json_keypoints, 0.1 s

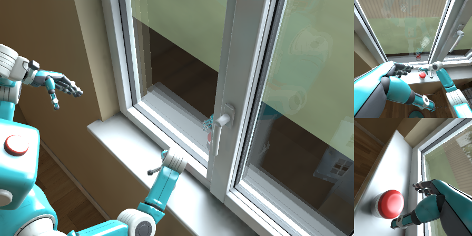R 446 -61 1334, 0 0 -100, 50 86 0, 63, tips 10 -8 81, 14 70 82, 3 70 82, -8 70 80, -18 68 68. L 244 44 1710, 5 -74 -67, -92 -30 26, 63, tips 10 8 81, 14 -69 82, 3 -70 83, -8 -70 80, -19 -69 68. Camera 24 -555 2308, 46 48 -75, 73 -69 0
{"right": {"points": [445.6, -61.5, 1454.2, 424.9, -97.3, 1334.1, 466.9, -25.2, 1334.4], "thumb": [10.1, -7.6, 81.2], "index": [13.8, 69.6, 82.0], "middle": [2.6, 70.0, 82.4], "ring": [-8.0, 70.3, 80.3], "little": [-18.2, 68.4, 67.7]}, "left": {"points": [237.5, 133.2, 1790.0, 205.4, 32.0, 1720.2, 282.1, 56.8, 1698.8], "thumb": [9.9, 7.6, 81.3], "index": [13.9, -69.4, 82.1], "middle": [2.6, -69.7, 82.7], "ring": [-8.3, -70.2, 80.2], "little": [-18.6, -68.6, 67.6]}}

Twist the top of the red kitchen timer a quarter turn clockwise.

{"right": {"points": [444.1, -62.6, 1432.4, 423.5, -98.5, 1312.2, 465.5, -26.4, 1312.5], "thumb": [9.7, -8.3, 80.7], "index": [13.5, 69.5, 81.6], "middle": [2.9, 70.8, 82.5], "little": [-18.4, 69.6, 67.6]}, "left": {"points": [237.7, 133.0, 1789.8, 205.4, 31.9, 1720.0, 282.1, 56.7, 1698.5]}}
